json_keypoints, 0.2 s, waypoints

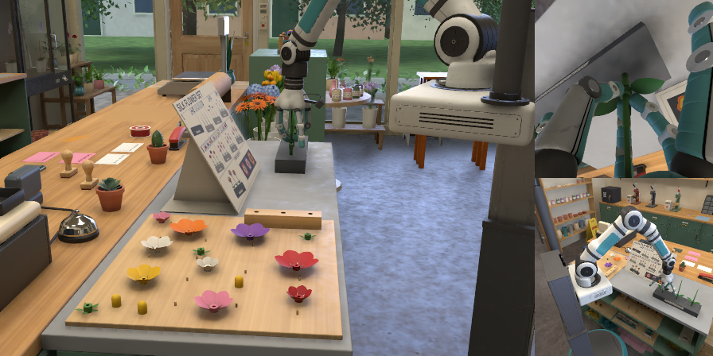R 578 -136 97, 3 0 -100, 89 45 3, 11, tips 0 -14 146, 97 -32 141, 8 11 146, -7 10 145, -97 -32 141. Base. Camera -220 1408 484, 47 -83 -29, -87 -50 1
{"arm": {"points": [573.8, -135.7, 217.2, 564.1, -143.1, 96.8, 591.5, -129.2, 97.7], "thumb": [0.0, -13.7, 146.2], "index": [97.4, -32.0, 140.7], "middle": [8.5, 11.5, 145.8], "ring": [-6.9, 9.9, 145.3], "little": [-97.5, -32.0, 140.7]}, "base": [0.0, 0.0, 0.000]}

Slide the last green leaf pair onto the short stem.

{"arm": {"points": [573.4, -135.9, 213.5, 568.8, -141.0, 93.3, 586.7, -131.9, 93.9], "thumb": [0.0, -10.9, 144.4], "index": [97.0, -32.0, 140.9], "middle": [7.2, 7.8, 144.1], "ring": [-6.4, 9.2, 145.0], "little": [-97.3, -32.0, 140.8]}, "base": [-0.1, 0.0, 0.000]}
